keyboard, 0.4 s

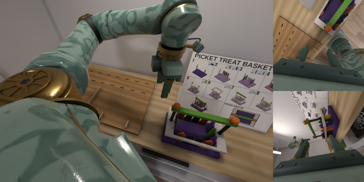R 341 439 25, -30 0 95, 0 100 -1, 70. L 88 286 288, -1 100 0, 7 0 -100, 60. Base. Head 54 47. Camera 1370, 0 73 69, 100 0 0

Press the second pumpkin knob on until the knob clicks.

esc
